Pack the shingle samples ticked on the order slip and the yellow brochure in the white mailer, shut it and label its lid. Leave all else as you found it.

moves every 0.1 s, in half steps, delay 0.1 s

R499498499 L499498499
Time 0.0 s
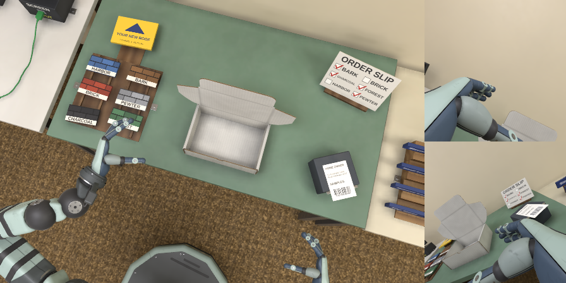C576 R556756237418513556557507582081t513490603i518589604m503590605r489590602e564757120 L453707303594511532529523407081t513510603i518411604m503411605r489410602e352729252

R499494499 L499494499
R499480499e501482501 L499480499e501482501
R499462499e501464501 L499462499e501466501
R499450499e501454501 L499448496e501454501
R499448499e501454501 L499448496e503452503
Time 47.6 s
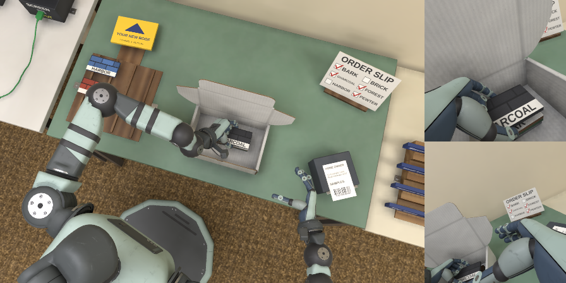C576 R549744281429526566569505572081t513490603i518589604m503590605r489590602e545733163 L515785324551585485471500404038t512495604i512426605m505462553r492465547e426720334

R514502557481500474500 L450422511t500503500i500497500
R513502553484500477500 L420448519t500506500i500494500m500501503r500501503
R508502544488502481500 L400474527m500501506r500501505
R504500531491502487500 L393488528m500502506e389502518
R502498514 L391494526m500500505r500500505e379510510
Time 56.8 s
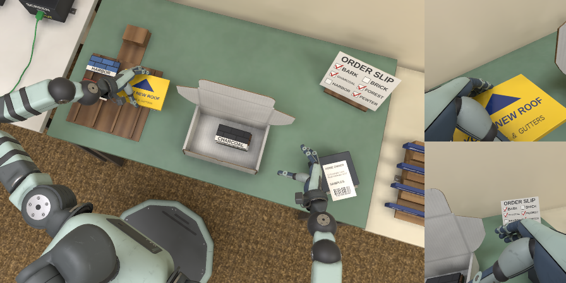C576 R554745298439553559570500572081t513490603i518589604m503590605r489590602e555708181 L444768357548587487473501404081t513519599i518406601m503406603r490404598e348720320

L572494418e575484556
L582496430e602482564
L592500443e623478563
R499496499500500500500 L600500455e636476554
L601502462
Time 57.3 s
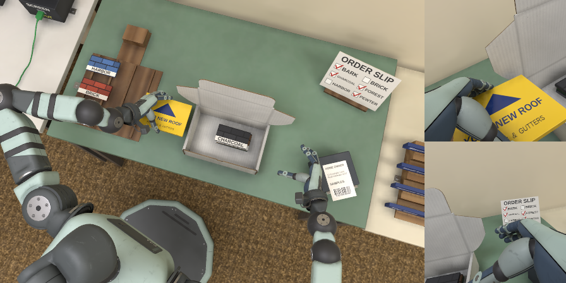C576 R554745298439553559570500572081t513490603i518589604m503590605r489590602e554708181 L463767337548587486471500404081t513519599i518405602m503406603r489404598e369715333

L603504465
L603502468
L603502468
L602502469i500509503m501507501r500503501e621474484
L599502469e614472474
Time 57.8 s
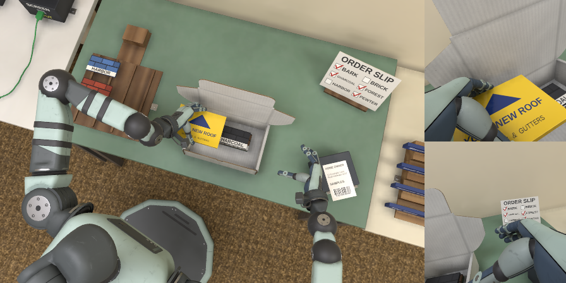C576 R554746298439553559570500572081t513490603i518589604m503590605r489590602e554708181 L490768328548587486471500404081t513519599i518405602m503406603r489404598e404709338

L585502474
L562502479
L537500487
L514498495
hold
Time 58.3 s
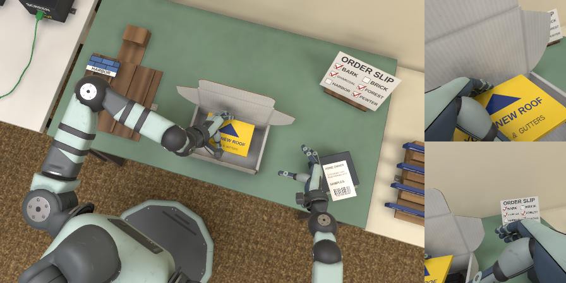C576 R555746298439553559570500572081t513490603i518589604m503590605r489590602e554708181 L510769322548587486471500404081t513519599i518406602m503406603r490404598e425706332

hold
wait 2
Lt498488504i500508503
hold
hold
L497520500
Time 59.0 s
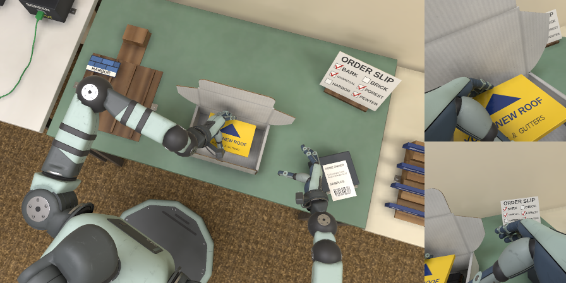C576 R554745298439553559570500572081t513490603i518589604m503590605r489590602e554708181 L511769322548587486471500404081t513519599i518405602m503406603r490404598e426706332

L497544500
L499568501
L499574501
L497566500
L496544498
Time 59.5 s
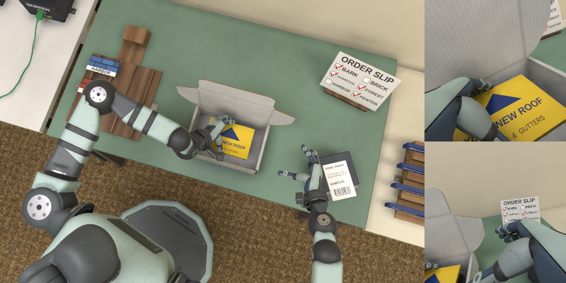C576 R554746298439553559570500572081t513490603i518589604m503590605r489590602e554708181 L511784322548587486471500404081t513519599i518405602m503406603r490404598e427713333

L496522498
hold
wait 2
Lt502491504i499506502m500505501
Lt499497501i500502500m500502500r500501500
Lt499500500i500499500m500499500r500499500
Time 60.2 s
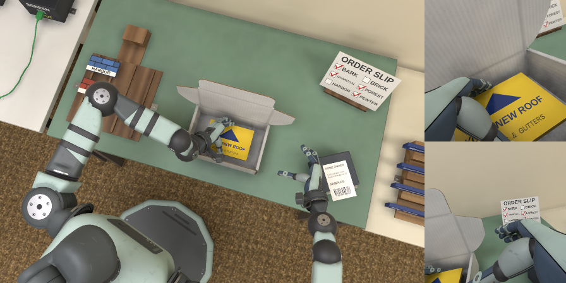C576 R554745298439553559570500572081t513490603i518589604m503590605r489590602e555708181 L511788322548586486471501404081t513520599i519405602m504406603r490404598e427716333

Lt499500500r500499499
L497502500t499501499i500500499m500499499r500499499
Lm500499499r500499499
Lt500503498i500496497m500497498r500497498
Lt500506495i499491493m500493495r500493496
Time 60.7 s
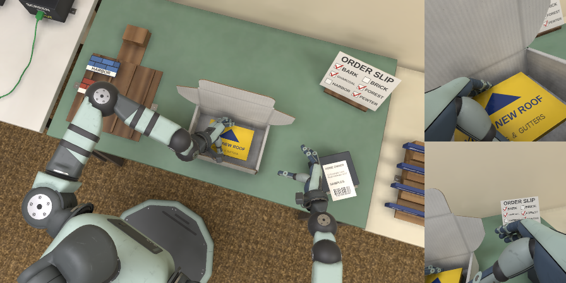C576 R554745298439553559570500572081t513490603i518589604m503590605r489590602e555708181 L511788322548587486471501404081t513522598i519403601m504404602r490403597e427717333

Lt498506495i499489491
Lt499503497i499491491r500497498
Lt500498501i500500498
Lt500496503i500503502
Lt500497502r500500501
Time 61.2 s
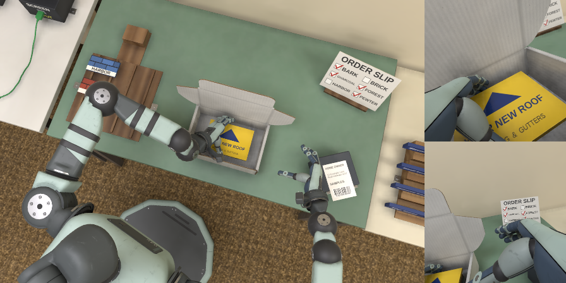C576 R554745298439553559570500572081t513490603i518589604m503590605r489590602e554708181 L511788322548587486471500404081t512527593i518394593m504397597r490397594e427717333

Lt500498501
L499494499e499508501
L499474499i500501500e497494500
L496450498
L492422500
